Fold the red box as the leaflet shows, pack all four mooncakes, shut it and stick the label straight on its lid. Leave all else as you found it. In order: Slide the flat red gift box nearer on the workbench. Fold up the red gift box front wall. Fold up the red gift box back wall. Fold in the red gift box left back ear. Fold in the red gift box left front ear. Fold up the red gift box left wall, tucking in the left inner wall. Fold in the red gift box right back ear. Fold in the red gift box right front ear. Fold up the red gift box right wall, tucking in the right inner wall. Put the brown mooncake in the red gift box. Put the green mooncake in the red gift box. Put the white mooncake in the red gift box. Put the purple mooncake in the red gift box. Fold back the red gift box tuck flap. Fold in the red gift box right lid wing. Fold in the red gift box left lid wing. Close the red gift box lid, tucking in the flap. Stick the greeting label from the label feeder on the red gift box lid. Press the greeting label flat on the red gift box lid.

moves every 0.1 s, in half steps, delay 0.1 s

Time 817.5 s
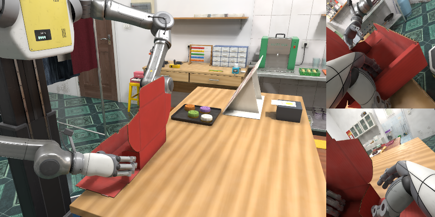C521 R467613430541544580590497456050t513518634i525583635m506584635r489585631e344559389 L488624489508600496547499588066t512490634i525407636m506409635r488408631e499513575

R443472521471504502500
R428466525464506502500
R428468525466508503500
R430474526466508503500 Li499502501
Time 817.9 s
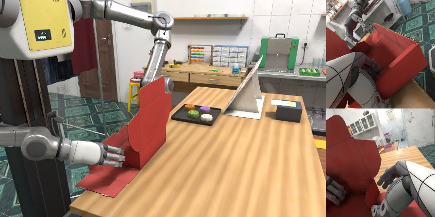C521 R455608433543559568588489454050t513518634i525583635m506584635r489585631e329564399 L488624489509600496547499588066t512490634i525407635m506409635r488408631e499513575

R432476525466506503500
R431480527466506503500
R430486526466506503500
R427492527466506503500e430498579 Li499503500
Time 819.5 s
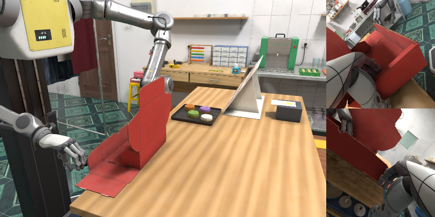C521 R423627442540590482582456465050t513518634i525583635m506584635r489585631e303568488 L488624489509600496547500588067t512490634i525406636m506409635r488408631e499513575

R561492481e535536435 Li499506500
R558486497503500503500e532532427
R559480511503500508500i500501500e533530414 Li500505500
R555476524505500513500e537528405
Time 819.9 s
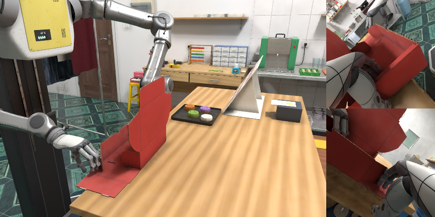C521 R436626439539591484583458464049t513518634i524582635m506584635r489585631e312576474 L488624489509600496547499588066t512490634i524408635m506409635r488408631e499513574

R546472534506500516500i501502500e545526402
R536472542508498521500e553522420 L504514506
R526472546511498525500i501502500e561520441
R515476546511498525500e558516458
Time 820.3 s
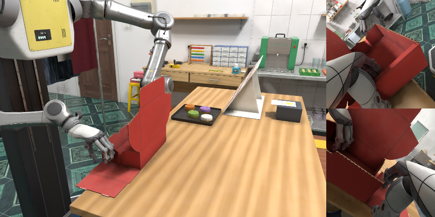C521 R445621447527596488588471462050t513518634i525583635m506584635r489585631e321582456 L488624489509600496547499588066t512490634i525408635m506409635r488408631e499513574

R507480544509500524500i500501501e552514477
R502484540508500521500i500501501e547510482 Li499505501
R500488535509498519500t500501500i500499500m500499500r500498500e543508477
R500492524507498514500t501505500i500499499m500495500r500495500e532506486
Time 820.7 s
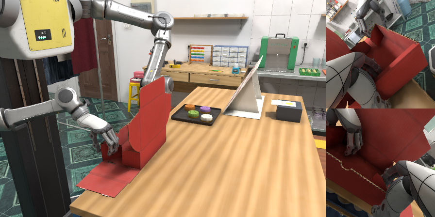C521 R446617456511599495591487461051t513518634i525585636m506584635r489585631e332585450 L489624489509600496547499588066t512490634i525408635m506409635r488408631e499513574

R502496516t501508500m500492500r500491500e522504499
R503498512502500505500t502510500m500490500r500490500e517504496
R503498512502500505500t500501500i500498500m500501500r500498500e518502488 Li499506501
R504498511503500503500t500509498i499492499m500501499e521502483 Li499506500
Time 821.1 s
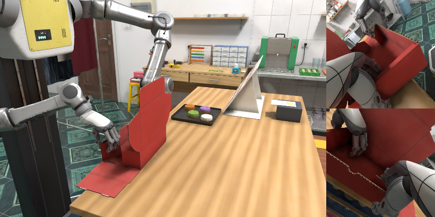C521 R446617459505600497592494461037t515526634i525585635m506575635r489575631e337586448 L488624489508600496547499588066t512490634i525408636m506409635r488408631e499513574

R504498511503500503500t501520494i499485498m500498498e521502483
R502500510502500505500t503530489i499481496m500492497e518502493
R502498510502500505500t501522491m500494498 Li499506500
R504498511503500503500t501519493i499486497m500491499r500497500
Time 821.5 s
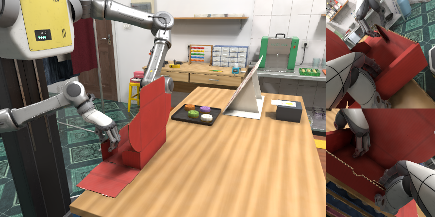C521 R447617461502600499592498461009t518545628i524569633m506572632r489578632e341586445 L489624489509600496547499588066t512490634i524408635m506409635r488408631e499513574

R504496511503500503500t500510497i499492499m500494500
R505494504t500503499i500497499m500501500r500499500 Li501504501
R505492498t500498500i500500499m500505500r500503500
R506490492i500501499m500505500 Li501502501
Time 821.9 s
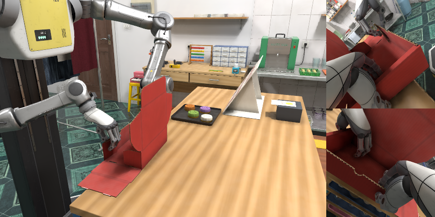C521 R447616462500600500592500460007t518545629i524568633m506568632r489575632e343586447 L489624489509600496547499588064t512490634i524411635m506409635r488408631e499513575

R505490489t500500499i500502500m500504500r500503500 Li501501501
R503490488t500501499i500502500r500502500
R503486488t500500499i500503500m500504500r500504500 Li501501501
R500468489t498490501i500509501m500508501r500506500 Li501500501
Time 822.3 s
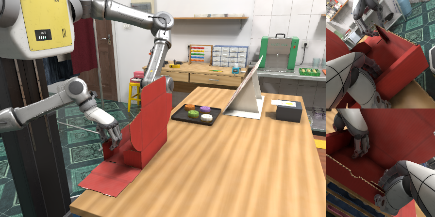C521 R448614461500600500592500461016t517540630i524571633m506574632r489579632e344586446 L489624489509600496547499589065t512490634i524411636m506409635r488408631e499513575

R498450490t497482503i501513502m500508502
R495442491t496478503i501514502m500506502r500502500 Li502499500
R494446493t498487502i501507501
R495464496t499495501i500500501m500502501
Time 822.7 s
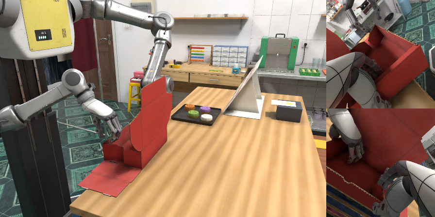C521 R448604459501600500592500461048t514520633i525586635m506582634r489584632e346586445 L489624489509600496547499589065t512490634i525410636m506409635r488408631e499513575

Ri500497500 Li501499501
Li501498501
hold
hold
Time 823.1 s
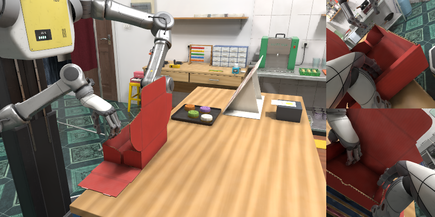C521 R447601458500600500592500461049t513518634i525584635m506584635r489584632e347587446 L489624489509600496546499589065t512490634i525410636m506409635r488408631e499513575

Li502497500
hold
R499498497
hold
Li501497501
hold
R498500499 Li501496501
R484500486506502496500t499496500i500504500m500504500r500504500e474496484
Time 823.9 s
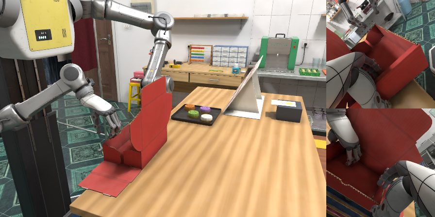C521 R448601458500600500592500461049t513518634i525584635m506584635r489584632e348587446 L489624489509600496546499589065t512490634i525410635m506409635r488408631e499513575

R460500467517506486500t499493500i500507500m500508500r500507500e422488474 L497518503
R440500452526508476500t498491500i500509500m500509500r500509500e379476471 L497518503
R434504447529510473500
R436510448531510474500 Li502495500
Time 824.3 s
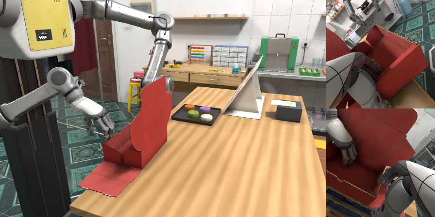C521 R441601453509599511590496457062t512512634i525590635m506591635r489591632e333584441 L489624489509600496546500589065t512490634i525409635m506409635r488408631e499513575

R437518448530510476500
R438524451528510475500
R440532454529510473500
R442540459529512473500 Li502494501
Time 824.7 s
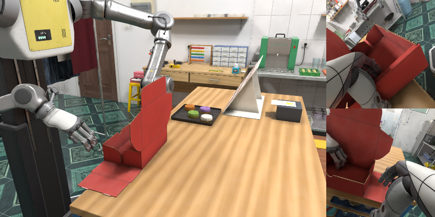C521 R429604443528591530586490450069t512509634i525593635m506593635r489594632e306573438 L489625489509600496546499589065t512490634i525409635m506409635r488408631e499513575

R445548461528512475500
R450554465528510475500
R453560468528510475500
R457566473529512473500
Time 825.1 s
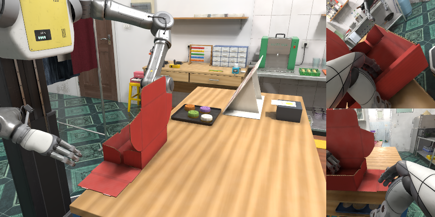C521 R418613436546576546580487442069t512509634i525593635m506593635r489594632e290561438 L489624489509600496546499589065t512490634i525409635m506409635r488408631e499513575

R462570477529512473500 Li502493501
R474570484521508481500
R496568494510504491500 Li502493500
R521560498 Li502492500
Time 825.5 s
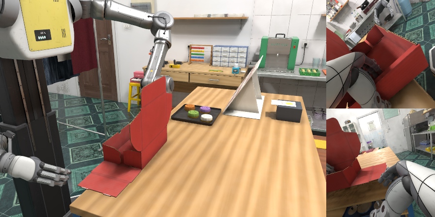C521 R411627431561557555573486433069t512509634i525593635m506593635r489594632e289559434 L489624489509600496546499589065t512490634i525410636m506409635r488408631e499513575

R541548496
R555532494
R564514489 Li502492500
R551488489
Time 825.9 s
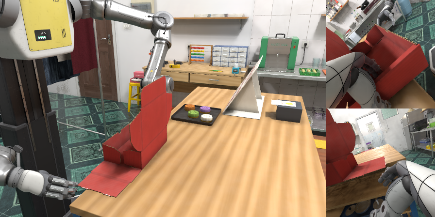C521 R418637430562555555572486433069t512509634i525593635m506593635r489594632e298566432 L489624489509600496546499589065t512490634i525409636m506409635r488408631e499513575

R524458495 Li502491500
R506436501496500500500
R506424507486498498500
R517424512477496498500
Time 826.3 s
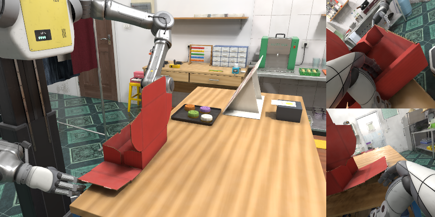C521 R425631429562556555573485433068t512509634i525593635m506593635r489594632e300567432 L489624489509600496546499589066t512490634i525409635m506409635r488408631e499513575

R524428519472496499500i501502500
R533432525470494498500
R538440532469494497500
R546448540469494497500
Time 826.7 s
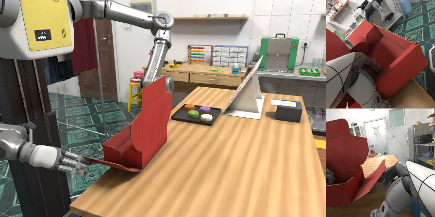C521 R430616432561565545574472439069t512508634i525594635m506593635r489594632e298569441 L489624489509600496546499589066t512490634i525408635m506409635r488408631e499513575

R549456548469494497500
R552468551469494497500 Li503491500
R554480552467494496500
R543488545471498496500
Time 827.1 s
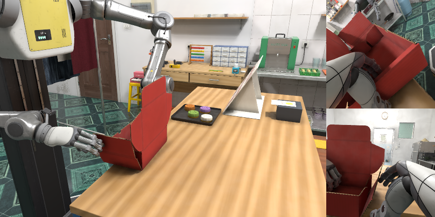C521 R440607441560574531576458451069t512508634i525594635m506593635r489594632e305575453 L489624489509600496546499589066t512490634i525408635m506409635r488408631e499513575

R526494535477506497500 Li503492500
R510498526482512496500
R507498525485512495500
R508498526482506496500
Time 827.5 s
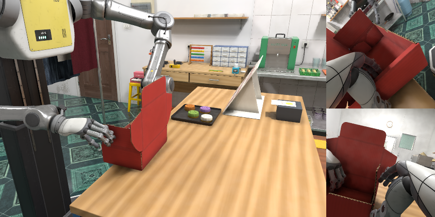C521 R447605448563577515574448457069t512508634i525594635m506593635r489594632e312577471 L489624489509600496546499589066t512490634i525408635m506409635r488408631e499513575

R513500525479498497500
R510502522479490502500
R508504517485484504500
R503504512490482507500i501499501e493512427
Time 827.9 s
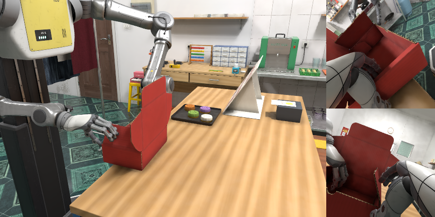C521 R449605453563577503573442464070t512508634i524595635m506593635r489594632e316576482 L490625489509600496546499589066t512490634i525408635m506409635r488408631e499513575

R504504511492482509500i501498501 Li502493501
R504504511492482509500
R504506511491480511500i501497500
R504508511490480513500i501497500
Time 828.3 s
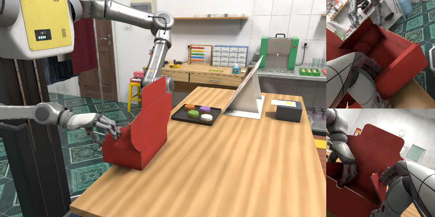C521 R450606455558581505580444478070t512508634i524595636m506593635r489594632e315579468 L489624489509600496546499589066t512490634i525409636m506409635r488408631e499513575

R507508510491480516500
R506506507493484512500i501497500
hold
Li502492500
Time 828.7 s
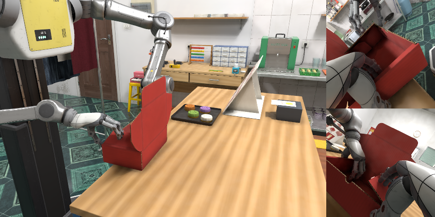C521 R451608457550586506587451493069t512508634i525594636m506593635r489594632e318580451 L489624489509600496546500589066t512490634i525409636m506409635r488408631e499513575

hold
Ri501498499
R501502498498496505500
R503506499494488515500 Li503493499
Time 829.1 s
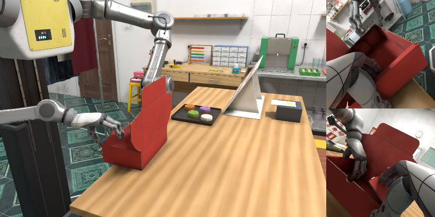C521 R451608458549587507587451493069t512508634i525594635m506593635r489594632e318580450 L489624489509600496546500589066t512490634i525408636m506409635r488408631e499513575

R505508498491482520500i500498500
R507508499489482521500
R503510499487480519500
R496508498489474515500i499501500
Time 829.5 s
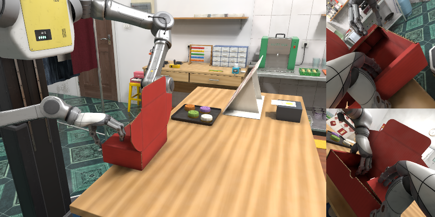C521 R451610457538592505592462505068t512508634i526592635m506593635r489594632e324580436 L489625489509600496546499589066t512490634i525408635m506409635r488408631e499513575

R493508497490470513500 Li502493501
R492508494490470513500
R492508494491472511500
R493506495492472508500m501498500
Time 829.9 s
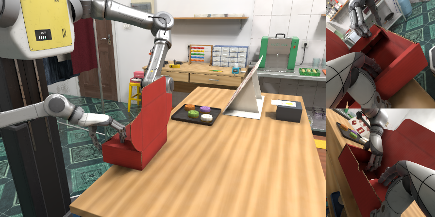C521 R450611457528596503592472527070t512508634i525593635m506595635r489594632e332576417 L489625489509600496546499589066t512490634i525408635m506409635r488408631e499513575

R495506496496474505500
R496504494496474505500
R496504494496474505500i500501501m501497501 Li502493501
R496504494497472503500
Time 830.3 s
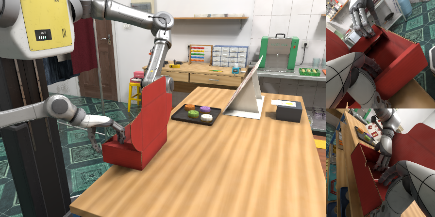C521 R449613456524597503586477546070t512508634i525593635m507595635r489594632e338569402 L489625489509600496546499589066t512490634i525408635m506409635r488408631e499513575

R511506490498480505500t500502500i500498500m500496500r500498500
R539508482496492509500t500505500i500496499m499499499
R551510479496494509500t501514499i500492499m499497499r500495500
R542508484499488508500t500507500i500497500m499499500
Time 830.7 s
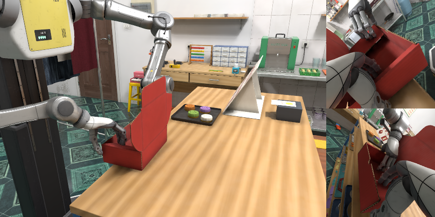C521 R452614454520598503580482558066t512510634i525591635m507593635r489592632e348562392 L489624489509600496546499589066t512490634i525409636m506409635r488408631e499513575

R531508485499482506500t500503500r500499500
R525506487502480505500t499500500r500499500
R521506487502476505500t499501500
R515504491502470505500t499500500
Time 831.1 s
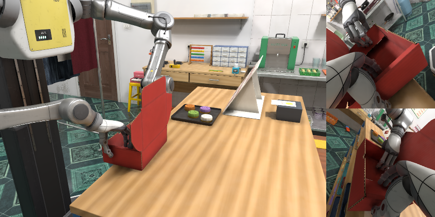C521 R459616451515599505573486567057t513517634i525588635m507592635r489591631e361555384 L489624489509600496546499589066t512490634i525409636m506409635r488408631e499513575

R510504493504464506500t499500500 Li503492500
R510504493504462506500t499500500
R510502493501464507500t500505500i500495500m500495500r499499500
R510502493501464507500t500505500 Li502492500
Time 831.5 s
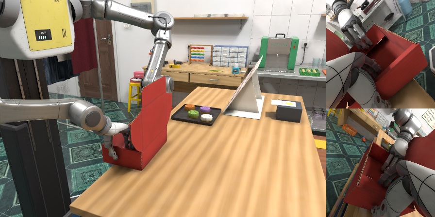C521 R461617449510599509554487583058t513517634i525589635m506593635r489590631e377540376 L489624489509600496546499589066t512490634i525409636m506409635r488408631e499513575

R506504496499470506500t500504500m500495500r500499500
R502508496493484506500t500503500i500494500m500496500r500499500
R497510497488496508500t500503500i500493500m500496500
R497512497486500507500t500503500m500497500r500499500
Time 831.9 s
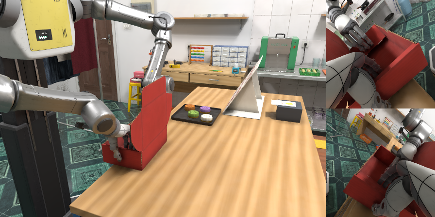C521 R463618448504599509538490592049t514522634i525586635m506587635r489589631e391529374 L490624489509600496546500589066t512490634i525408636m506409635r488408631e499513575

R496512498484500506500t500504500i500494500m500497500r500499500
R498510499482500507500t500504499i500494499m500497500
R498510499481500509500t500504499i500495499m500496500r500499500
R499510497479500508500i500495500
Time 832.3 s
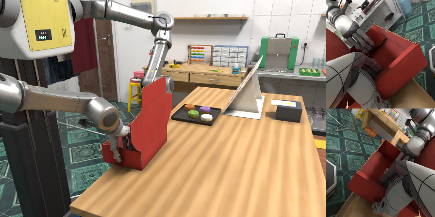C521 R462620447499600498538503593040t515526634i525581635m506583635r489588631e394530376 L489624489509600496546499589066t512490634i525408636m506409635r488408631e499513575

R498508499482500505500t500502500m500497500r500499500
Rt499502500i500496500r500499500
Rt500502500m500498500
Rt500503500i500496500m500498500r500499500
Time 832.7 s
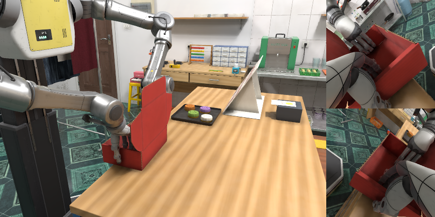C521 R462622447495599487538514591033t515529633i525577635m506580635r489587631e397531378 L489624489509600496546500589066t512490634i525408636m506409635r488408631e499513575

Rt500502500m500498500r500499500
R499500497t500502500i499496500m500498500
R499500497500498496500t500502500i499495499m500498500r500499500
R502500496501498492500t500503500m500498500
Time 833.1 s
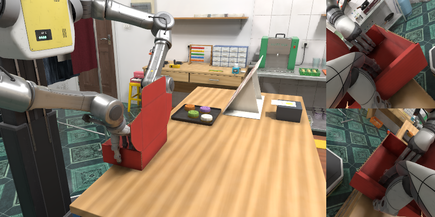C521 R462622447495599487538514591029t515531633i525576636m506577635r489586631e397531378 L489624489509600496546500589066t512490634i525408636m506409635r488408631e499513575

R502500496502500490500t500502500i500495499m500498500r500499500 Li502493500
R502500496503502488500t500504499i500494499m500498499r500499500e483504495
R499500493506500485500t500505499i500494499m500497500
R498500490512500483500t500506499i499493499r500498500
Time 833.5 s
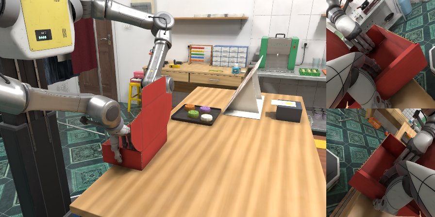C521 R463622446501599488538511592026t516532633i525574635m506575635r489585632e394532377 L489624489509600496546499589066t512490634i525408635m506409635r488408631e499513575

R498500490514500482500t500507498i499492498m500497499
R498498490515500480500t500507498i499490498m500496499r500498500
R496498489519500478500t500508498i499490498m500495499r500498500 Li503494500
R495500491518502473500t500509497i499490498m500496499r500497499
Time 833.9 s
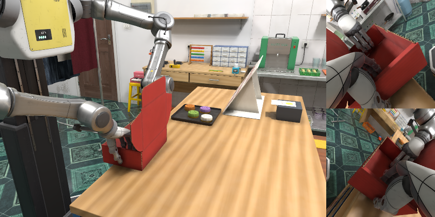C521 R463621445514599497539497592023t516535633i525573635m506574635r489583632e386533375 L489625489509600496546499589066t512490634i525407635m506409635r488408631e499513575

R496500494509502475500t500510497i498490498m500496499
R497500497500502480500t500512496i498489497m500496498r500498500 Li502496500
R499500497501502483500t500512497i498488497m500495499r500498500
R499500497505502485500t500513496i499487496m500494498
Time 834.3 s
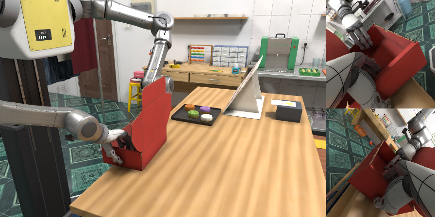C521 R462621444530595504538484591020t516536633i525573636m507573635r489580631e376538374 L489625489509600496546499589067t512490634i525407635m506409635r488408631e499513575

R499500497506502485500t500514496r500498500 Li502497501
R499500497504502486500t500515495i498486496m499493498r500498500
R501500498495504487500t501516495i498485496r500498500 Li502498501
R502500501486504487500t501517494i498484495m500492497r500497500
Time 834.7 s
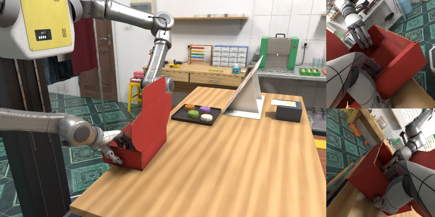C521 R462621444539592507537478590019t516537633i525572636m507573635r489578631e369541375 L489625489509600496546499589067t512490634i525407635m506409635r488408631e499513575

R504500502480504487500t501518493i498484495m500492497
R506500501480504487500t501520493i498483495r500497500 Li502498501
R504500500487504485500t501521492r500497500 Li502499501
R502502501492504483500t501523492i498483495m500492497r500497500 Li503499501
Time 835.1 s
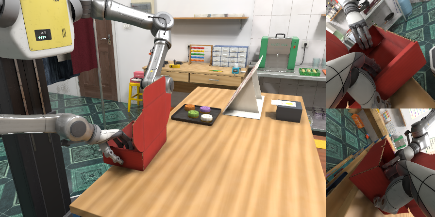C521 R463621444547588495538485591019t516536633i525571635m507571635r489575631e361551381 L489625489509600496546499589067t512490634i524407635m506409635r488408631e499514575

R497502501492502483500t502525490i497482494r500497499
R497502501491502485500t501517494i498488497m500495498r500499500 Li503500501
R499502502490502487500t500504499i500497500m500499500r500501500
R499502502490502489500t500501500i501499500
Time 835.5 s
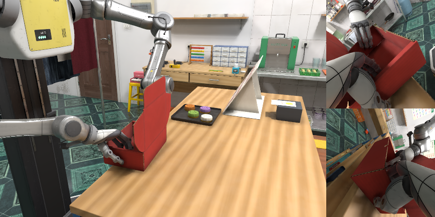C521 R463621444556582490538486592019t516536633i525571635m507571635r489571630e354557387 L489624489509600496546500589066t512490634i524407636m506409635r488408631e498514575

R501504503489502491500t500501500i500499500m500499500r500499500 Li503500500
R499504502488502493500 Li504501500
R498502504488502493500r500497500
R502502501490502493500i500497499
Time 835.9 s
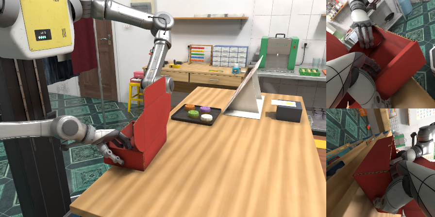C521 R463621444562577483538490592022t516534634i526573636m507571635r489571631e349562392 L489625489509600496546500589067t512490634i524407635m506409635r488408631e498514575

R512502497493502495500m499499499
R521502492497500497500t501503499i500496499 Li503502501
R526502490499500497500i499495499
R527502488499500497500t501504499m500498500
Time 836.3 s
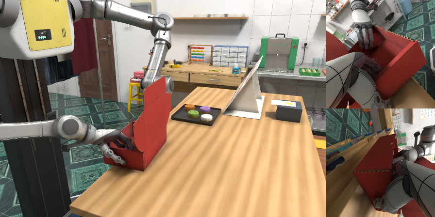C521 R466621443564574479538493592022t516534634i526573636m506571635r489570631e349565395 L489625489509600496546500589066t512490634i525407635m506409635r488408631e498514575

R527500488497500497500t500501500i498496499m500500501 Li503503501
R522500490497500497500t500507498i498493498m500498499r500497501
R514502493493500497500t501518494i498486496m500495498
R506502496490502498500t503530487i498480493m500491496
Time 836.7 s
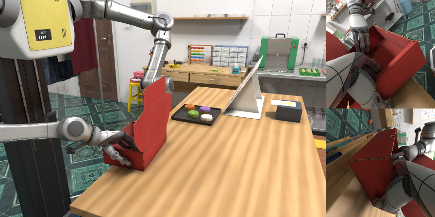C521 R471621441566572478538493592021t516535634i525573636m506572635r489569631e353565395 L489624489509600496546500589066t512490634i525407636m506409635r488408631e498514575

R503504497487502499500t503532486i498478493m500490497r500494498
R503506499486500498500t503531486 Li503504500
R503506499486500498500t503530486
R503506499487500499500t503530486i497481494m500493497r500497499
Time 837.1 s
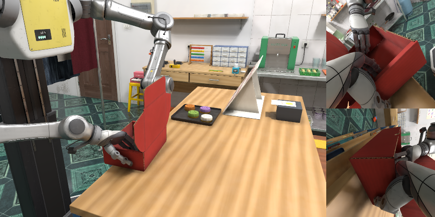C521 R471621441567569472538500592016t516537633i526571635m506569634r489566631e352567397 L489624489509600496546500589066t512490634i525407636m506409635r488408631e498514575

Rt503530486
Rt502529487r500499500
R503506499497502501500t502529487 Li503504501
Rt502529487
